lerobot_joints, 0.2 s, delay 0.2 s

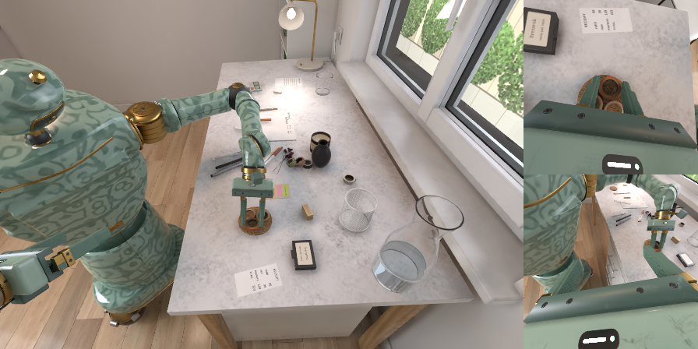R joints 87 25 -28 110 -96 112 -86, 458 -44 225, -40 79 -46, 77 56 30, 110. L joints 101 80 -78 120 -99 61 -33, 569 279 32, 38 -50 -78, -79 -61 0, 38. Torso joints 76. Camera 882 24 611, -51 49 -70, 73 69 -5
{"right_j1.pos": 86.8, "right_j2.pos": 24.8, "right_j3.pos": -28.2, "right_j4.pos": 110.5, "right_j5.pos": -96.3, "right_j6.pos": 112.3, "right_j7.pos": -85.8, "right_grip.pos": 100, "left_j1.pos": 101.4, "left_j2.pos": 80.3, "left_j3.pos": -78.4, "left_j4.pos": 120.2, "left_j5.pos": -98.7, "left_j6.pos": 61.0, "left_j7.pos": -32.8, "left_grip.pos": 34, "t1.pos": 76.3}

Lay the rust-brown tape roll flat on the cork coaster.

{"right_j1.pos": 86.7, "right_j2.pos": 24.8, "right_j3.pos": -28.1, "right_j4.pos": 110.5, "right_j5.pos": -96.2, "right_j6.pos": 112.3, "right_j7.pos": -85.8, "right_grip.pos": 100, "left_j1.pos": 100.4, "left_j2.pos": 80.2, "left_j3.pos": -78.8, "left_j4.pos": 120.1, "left_j5.pos": -99.0, "left_j6.pos": 59.6, "left_j7.pos": -32.5, "left_grip.pos": 48, "t1.pos": 76.4}
